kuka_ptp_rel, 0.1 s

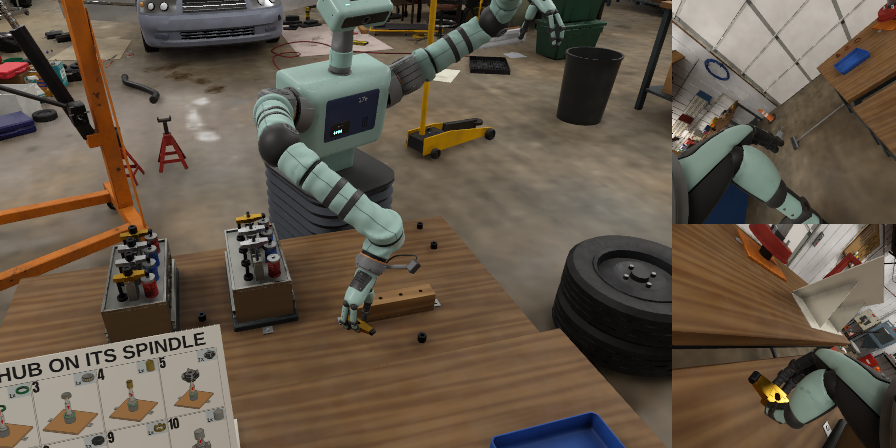R joints 99 53 -112 71 -130 90 -85, 618 -369 83, 0 1 -100, 21 -98 -1, 17, tips 12 23 104, 20 52 105, 5 53 104. L joints 128 88 -66 92 142 -125 79, 459 310 538, 0 1 -100, -100 0 0, 81, tips 13 10 103, 18 -89 104, 3 -90 105. Torso joints 216. Base. Camera 1247 -872 834, -69 49 -53, 58 81 -1

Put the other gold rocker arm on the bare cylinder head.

R: PTP_REL {A1 -0.02, A2 -0.15, A3 0.00, A4 -0.18, A5 0.03, A6 0.04, A7 -0.08}
R: GRIP(2.1)
L: PTP_REL {A1 -0.13, A2 0.01, A3 0.03, A4 -0.12, A5 -0.09, A6 0.10, A7 -0.19}
SET_base({forward 0.0, left -1.3, turn_left -0.20})
